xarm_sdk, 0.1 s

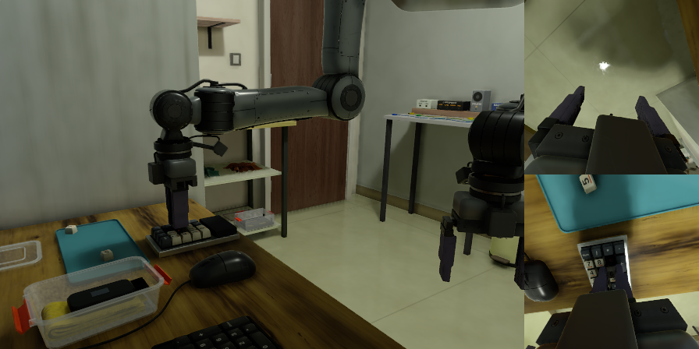R 269 -530 48, 0 0 -100, -71 -71 0, 17. L 321 -11 20, 0 0 -100, 0 -100 0, 94. Base. Camera 910 -208 308, -94 -23 -24, -23 97 -1
right.set_servo_cartesian([269.4, -529.7, 47.6, 179.9, 0.0, -44.9])
right.set_gripper_position(151)
left.set_servo_cartesian([320.7, -10.6, 19.5, -180.0, 0.0, 0.0])
left.set_gripper_position(850)
base.move(0.0, 0.0, 0.0)

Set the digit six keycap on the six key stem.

right.set_servo_cartesian([269.3, -529.7, 46.6, 180.3, -0.2, -45.4])
right.set_gripper_position(107)
left.set_servo_cartesian([320.7, -10.4, 19.2, -180.0, 0.0, 0.0])
base.move(0.1, -0.1, 0.0)
